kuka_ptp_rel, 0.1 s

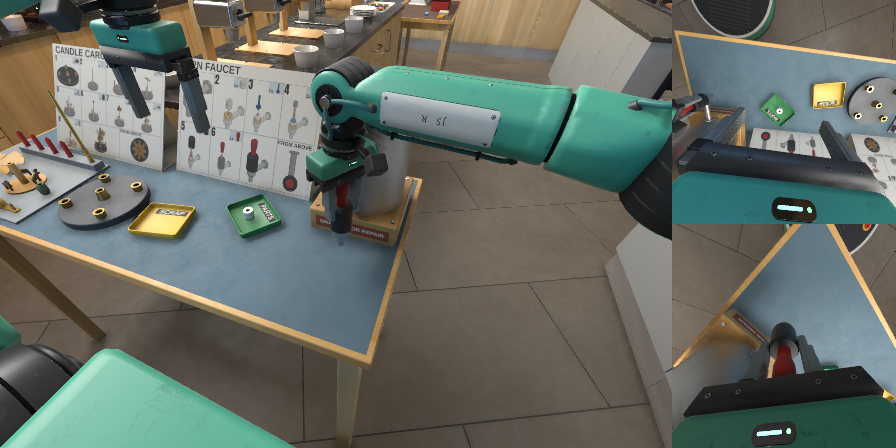R joints 104 -9 -94 74 -75 87 -159, 525 200 144, 0 1 -100, -88 48 1, 40. L joints 160 71 -134 108 116 -106 33, 443 448 306, 0 0 -100, 0 100 0, 110. Torso joints 562. Camera 131 37 508, 67 29 -69, 40 -92 0

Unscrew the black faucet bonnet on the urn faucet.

R: GRIP(31.6)
